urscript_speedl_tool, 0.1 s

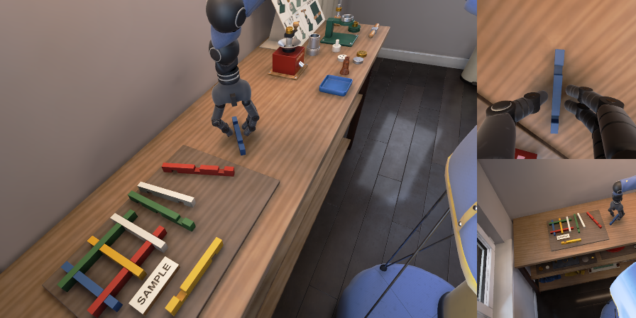R -55 553 681, 3 100 2, 99 -3 17, 30, tips 0 -27 176, 15 26 178, -15 26 178. Camera 590, -7 71 70, 100 9 0

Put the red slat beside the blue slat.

speedl(in_tool([-0.013, -0.014, -0.152, 0.01, -0.01, -0.18]), a=5)
rq_move(203)
set_thumb([0.000, 0.000, 0.000])
set_index([0.000, 0.000, 0.000])
set_middle([0.000, 0.000, 0.000])
